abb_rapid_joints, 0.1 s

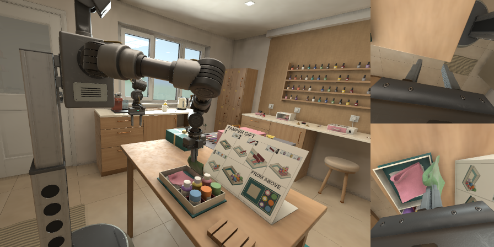R joints 84 51 -111 108 -63 -15 56, 464 -356 110, 8 1 -100, 100 -2 8, 3. L joints 93 32 -116 130 -69 -14 94, 379 221 162, 0 0 -100, -100 2 0, 49. Torso joints 865. Base. Camera -50 -936 466, 59 78 -22, 80 -59 8
T_ROB_R: MoveAbsJ [83.8,51.3,-111.2,108.4,-63.2,-15.4,55.5], vmax, fine, tool0;
T_ROB_R: g_MoveTo 2.6;
T_ROB_L: MoveAbsJ [92.8,32.0,-116.2,130.2,-69.1,-13.9,94.0], vmax, fine, tool0;
T_ROB_L: g_MoveTo 49.2;
Set_torso [865.0];
Set_base [0.0,0.0,0.0];

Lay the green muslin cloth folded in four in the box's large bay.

T_ROB_R: MoveAbsJ [81.2,54.2,-111.6,114.0,-60.0,-23.1,56.5], vmax, fine, tool0;
T_ROB_R: g_MoveTo 0.0;
